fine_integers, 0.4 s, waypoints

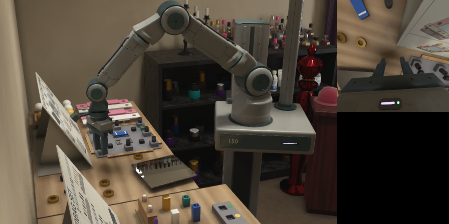R 222 -539 76, 0 0 -100, -73 -68 0, 42. Base. Camera 1555 -168 760, -93 -9 -37, -9 100 0
22209,-53903,7636,28746,-12577,-27,4160,0,0,0

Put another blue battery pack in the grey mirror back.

38300,-59406,5506,29934,-9424,-35,4160,3,0,-5
